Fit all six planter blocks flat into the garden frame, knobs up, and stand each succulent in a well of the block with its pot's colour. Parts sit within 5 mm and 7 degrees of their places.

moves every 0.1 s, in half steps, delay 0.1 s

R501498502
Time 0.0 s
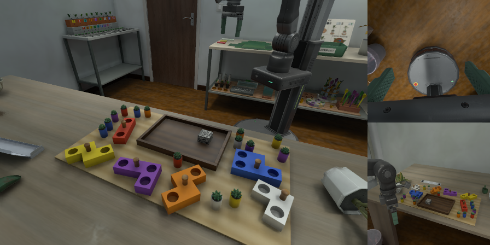C533 R558537513500600500457500590110e638447548

B502500500
B508502500
B516503501
B525505502
R499502498 B532507502
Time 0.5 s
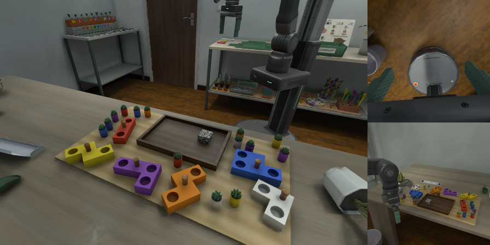C533 R554536509500600500456500590110e633447544

B539508502
B546509502
B552510503
B557512503
B561513504
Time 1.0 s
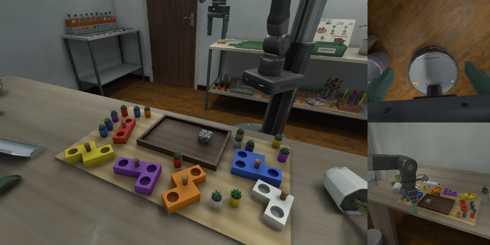C533 R533537492500600500455500590110e613447528

B564513504
B566513504
B568514504
B569514504
B569514504
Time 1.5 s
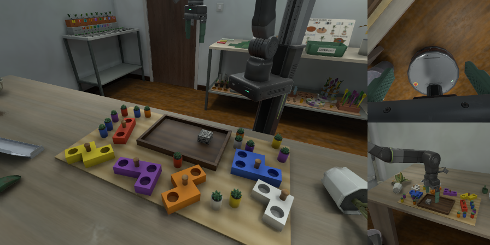C533 R508537469500600500454500589110e590447509

B567514503
B565513503
B562512504
B558512504
B553511503
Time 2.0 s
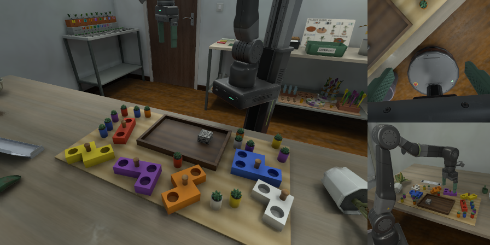C533 R480537445500600500453500588110e561447485

B547510502
B541508502
B534507502
B526505502
B518504501
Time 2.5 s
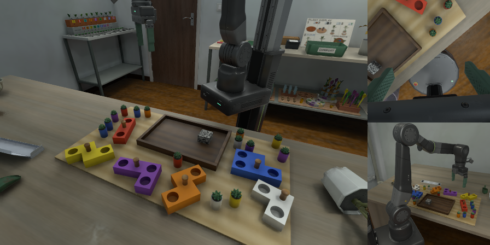C533 R463537429500600500452500588110e542447469

B510502501
hold
hold
R494482492500500500460
R482468476500502500460
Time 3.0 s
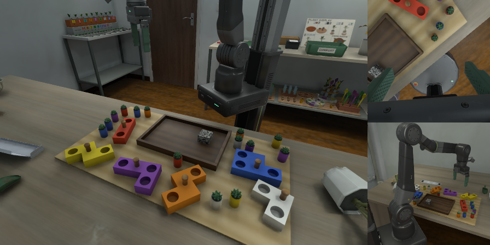C533 R460536426500600500452500588110e538447466

R463466450500508500460
R448476428500512500500
R441508419500512500460
R446546423500512500466
R459576441498510501500
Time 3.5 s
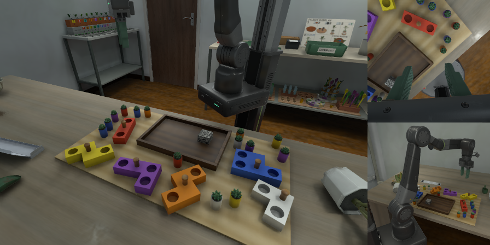C533 R447535407500600501461500592036e524454452

R474592462498506501500
R484594477498504501500
R489588483
R493580488
R494574492
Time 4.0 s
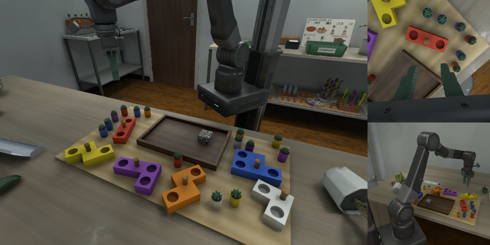C533 R442557400500600500464500593036e516460444

R495570494
R497568497500502500500
R499564498
R499560498
R499558498
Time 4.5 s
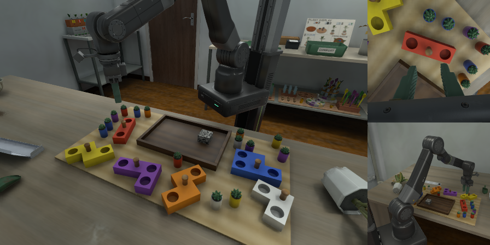C533 R440578398500600500465500594036e508468436

R499556498
R500548500
R501534502
R501518502
hold
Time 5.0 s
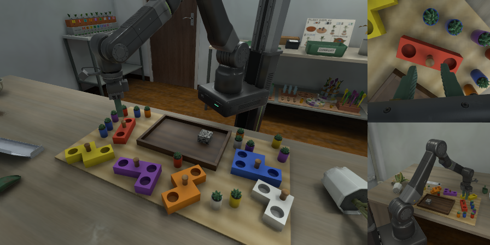C533 R440589398500600500465500594036e503473433

hold
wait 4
R503496503
hold
R501498502
hold
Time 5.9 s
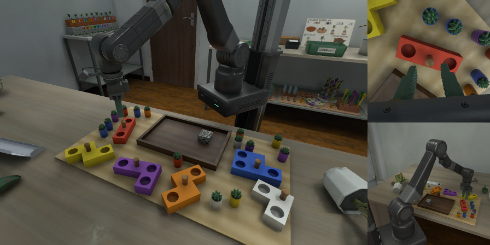C533 R440589398500600500465500594036e504473433

R501502502
R505512503
R508524506
R507534505
R503540503
R501540502
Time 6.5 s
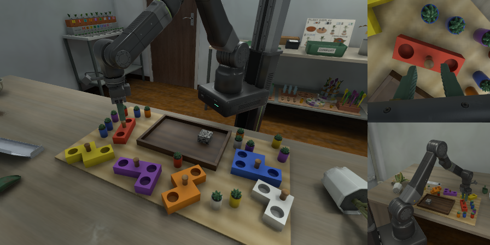C533 R441594399500600500465500594036e502474432

R501536502
R501528502
R501518502
R501508502
hold
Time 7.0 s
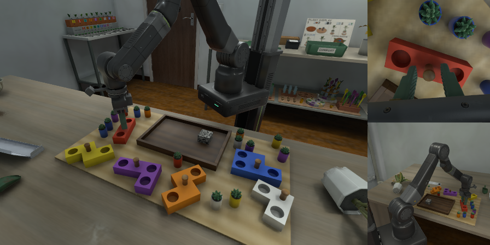C533 R441603399500600500465500594036e499479429

hold
R501498502498500501464
hold
hold
hold
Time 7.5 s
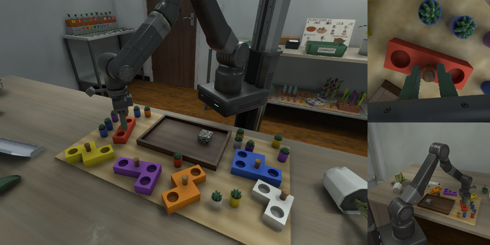C533 R441603399500600500465500594016e499479429

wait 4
R501480502
R504462502
R514448501500498500500
R527442501500494500500
R547438500500486500500
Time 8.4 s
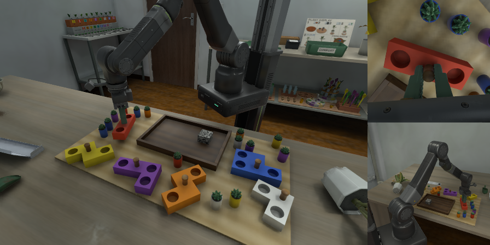C533 R442597399500600500464500593016e502475431

R567438499500480500500
R584444498502472499500
R592456499502464499500
R595468499499458498500
R597478500499456498500
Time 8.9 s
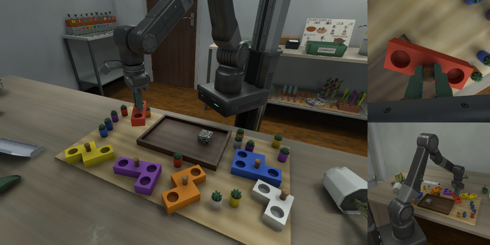C533 R463581398499600500441500581016e522460439

R595486499500454500500
R595492499500454500500
R595498499502452499500
R595502499502452499500
R595506499499454498500
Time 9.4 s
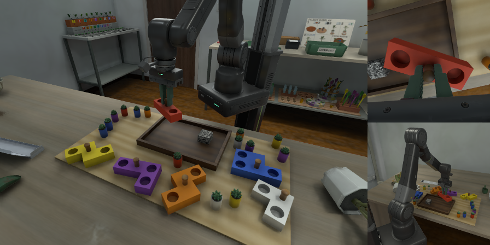C533 R489579398500600500412500548016e537454443

R595508499499456498500
R598516499500458500500
R598524499500462500500
R588532500499470498500
R572536500499478498500
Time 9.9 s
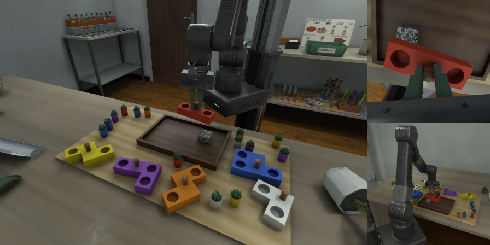C533 R513583397499600500401499513016e546452444

R546536499500488497500
R521530501502494499500
R507518502
hold
hold
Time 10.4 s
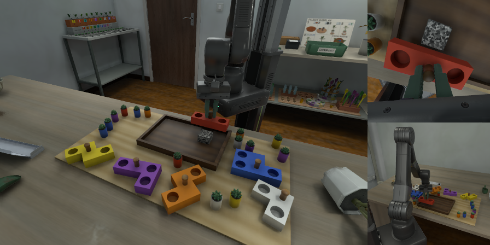C533 R524591397500600500400500501016e549454438

hold
R500498500
hold
hold
R498498501
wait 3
R501510502
R500522503
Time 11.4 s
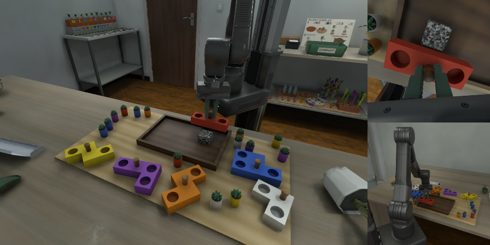C533 R524592397500600500400500502016e549454437

R500526503499500498500
R500524503
R500524503
R501524502
R500522500
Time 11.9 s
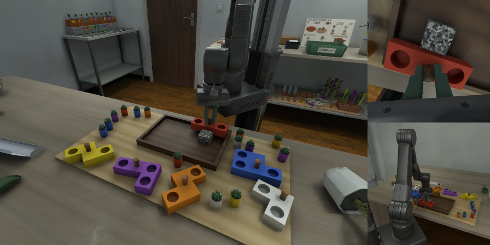C533 R524599397501600500400501502016e548457431

R498518501498500501520
hold
R501500502500500500500
hold
hold
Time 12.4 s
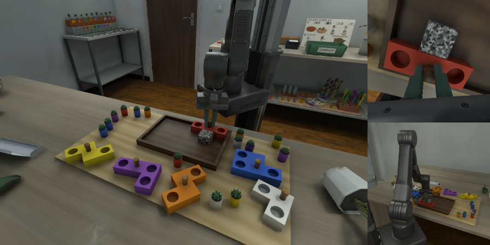C533 R524602397500600500400500502031e547459428

hold
R498500501
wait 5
R500500503
hold
hold
R500498503
hold
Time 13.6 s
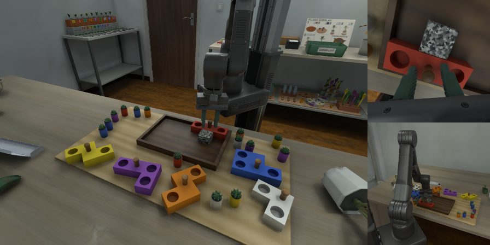C533 R524602397500600500400500502036e547459428

R500496503
R501482502
R501464502
R502452499
R503448495500502500500
R515448477500508500500
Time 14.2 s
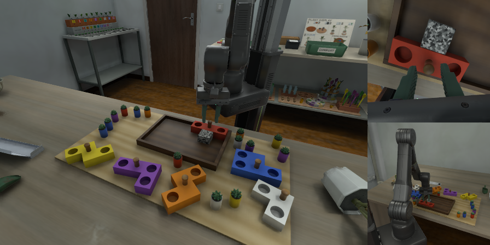C533 R525594397500600500400500502036e549454437

R527452457500514500500
R540462436500524500500
R547472422500532500500
R549482418500538500500
R549488418500542500500
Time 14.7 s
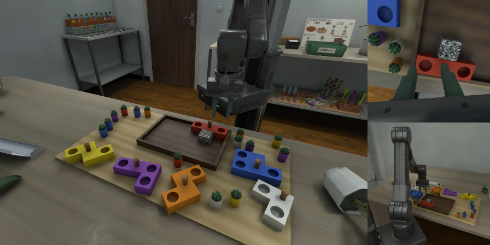C533 R534583381500600500403500523036e555454436

R549496418499544498500
R547504419499544498500
R547514419499542498500
R547522419500538500500
R543532430500530500500
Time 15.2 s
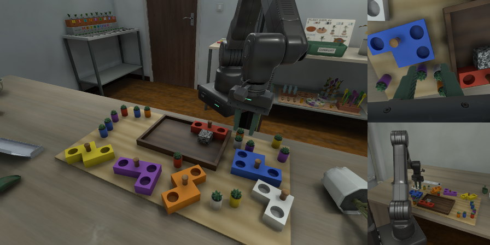C533 R547585358500600500419500559036e561462421

R535538442499520498500
R520536465499512498500
R510530484
R505516496
hold
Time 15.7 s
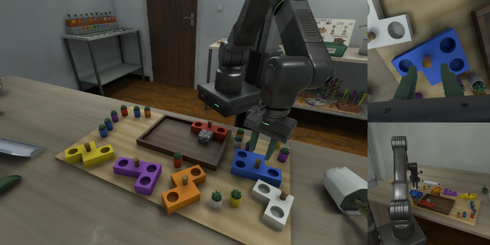C533 R554594347500600501428500570036e564470412

hold
hold
R498500501
R498508501
R498520501
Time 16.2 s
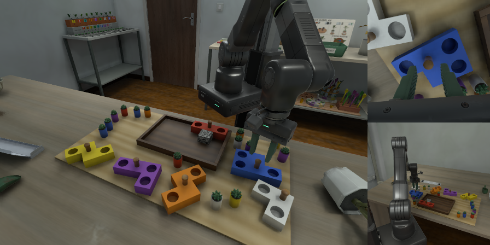C533 R554595347500600500428500570036e564470411

R500530503
R501534502
R501530502
R498522501
R498514501
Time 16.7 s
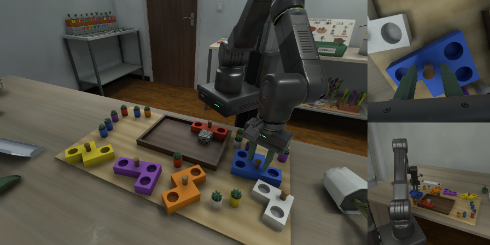C533 R554602347500600500428500570036e565474407

hold
hold
R500498503498500501464
hold
hold
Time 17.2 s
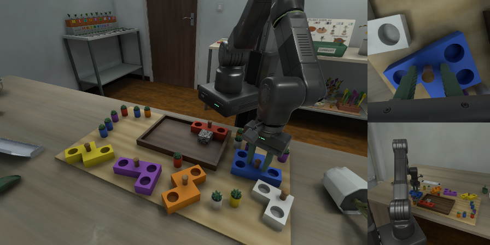C533 R554604347500600500428500570036e565475406

R500498500
hold
hold
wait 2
R500480503
R498460504
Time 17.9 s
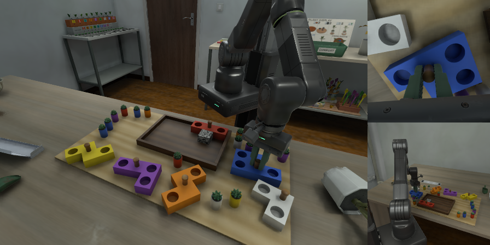C533 R554602347500600500428500570016e565474407

R494444508500496500500
R486438511500488500500
R477436519500476500500
R470440527500464500500
R463452533500450500500
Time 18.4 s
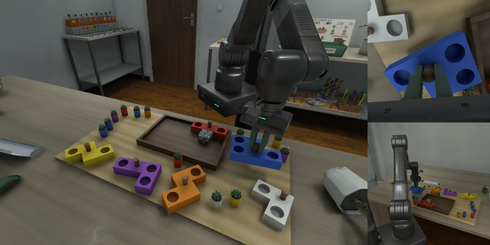C533 R550588350500600499420500560016e563467415

R457468539500436500500
R455482537500428500500
R457492536501426502500
R458500537501424502500
R458504537500424500500
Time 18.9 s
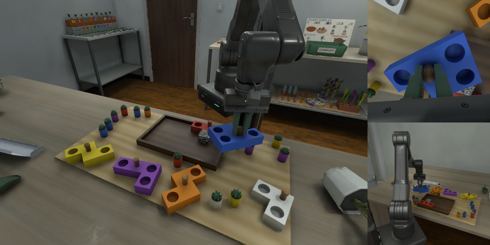C533 R539582359500600499400500501016e557460424

R457506539500426500500
R454512538500428500500
R457522539501438502500
R461528535500450503500
R474530525498468501500
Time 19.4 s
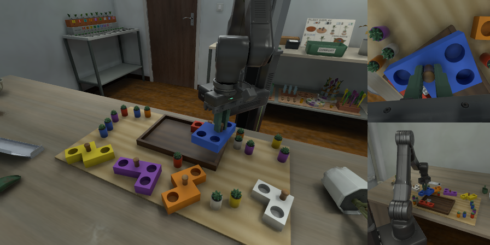C533 R526587370500600500422500438016e550459427

R484528516500484500500
R492518506
hold
hold
hold
R501508502
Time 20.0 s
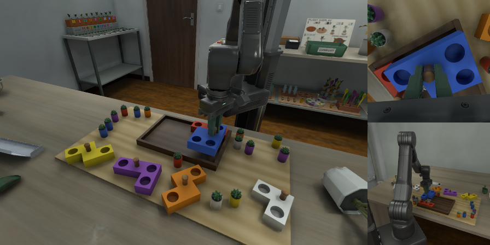C533 R524592371500600500426500432016e549461424

R498520501
R498524501
R500524503
R501524502
R501524502
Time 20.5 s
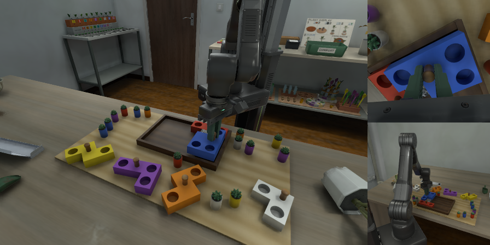C533 R524598371500600500426500432016e548464420

R500520500
R500516503500500500519
R500508503
hold
hold
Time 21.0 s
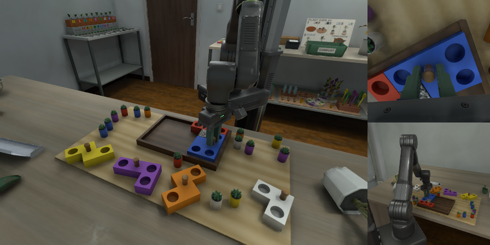C533 R524602371500600500426500432033e548466417

hold
hold
R500480500
R500460500
R503446500
R508444494500502500500
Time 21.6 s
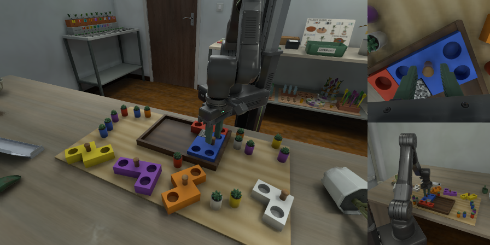C533 R524595371500600500426500432035e549463422

R522448474500510500500
R537454451500518500500
R552464434500528500500
R558472423500536500500
R560482419500540500500
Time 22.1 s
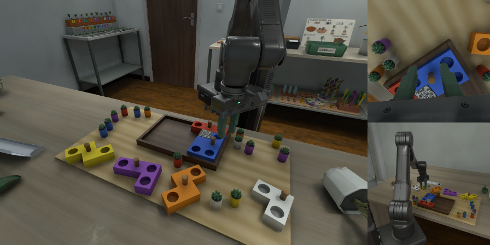C533 R533584359500600500416500446035e553461423

R560488422499544498500
R560498422499546498500
R560504422500546500500
R560512419500544500500
R561520421499540498500
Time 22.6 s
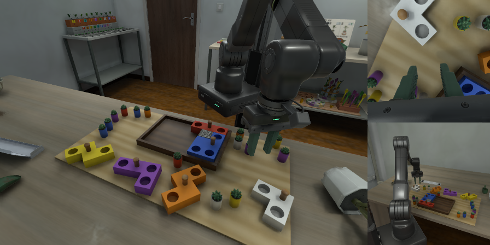C533 R552584334500600500401500488035e563472409

R555532428499532498500
R544538440498524501500
R528538461498514501500
R516530482
R506516495
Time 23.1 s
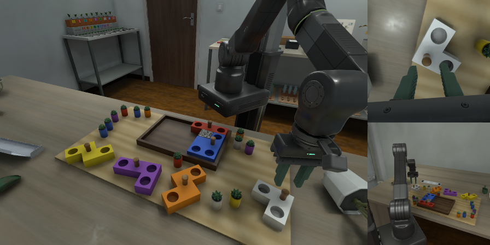C533 R562593320499600500400499508035e569484398

R501504502499500498500
hold
R498498501
R498500501
R500512503
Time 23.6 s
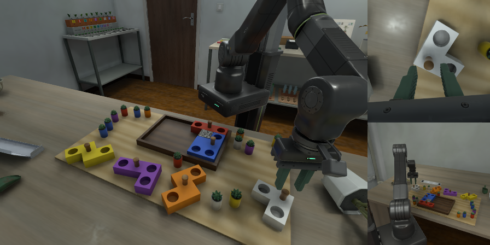C533 R562594320500600500400500508035e569484398

R500526503
R500534503
R500534503
R500526503
R500518503
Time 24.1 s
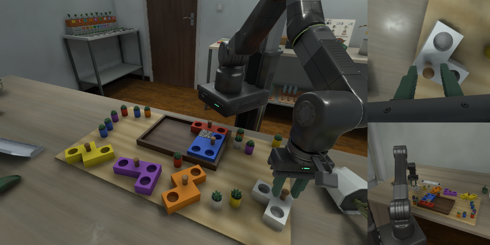C533 R562602320500600500400500508035e569488395

hold
hold
R500498500500500500465
hold
hold
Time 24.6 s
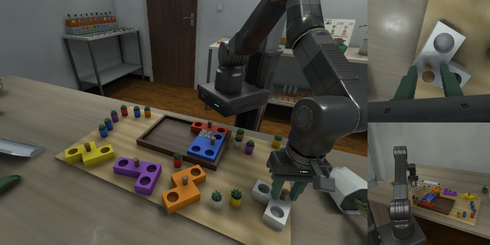C533 R562604320500600500400500508035e569489394

R500498503
hold
hold
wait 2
R500480503
R498462504
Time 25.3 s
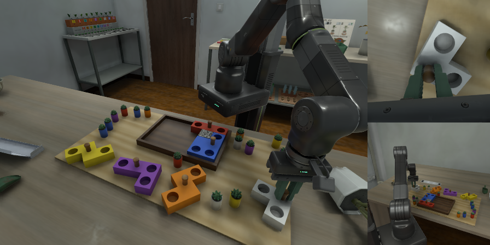C533 R562602320500600500400500508016e569488395

R491448510
R481444521
R465440539500498500500
R449442555500494500500
R435448569500492500500
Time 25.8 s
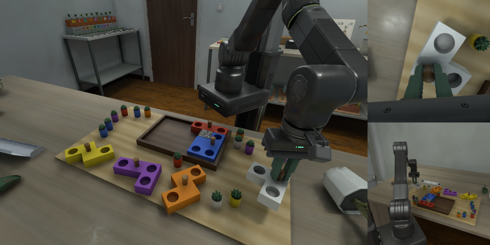C533 R555588328500600500400500505016e564476404

R429460577500492500500
R424472581501492502500
R421482584501490502500
R421490584500488500500
R421496584500488500500
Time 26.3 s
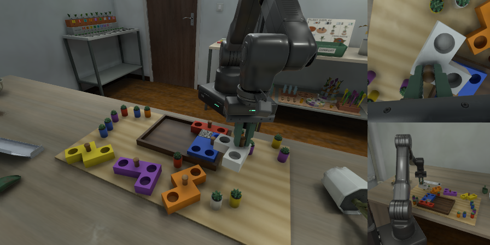C533 R536581347500600499400500497016e556466416

R421502584501490502500
R421506584501490502500
R424512584501490502500
R427520581500492500500
R434526571500494500500
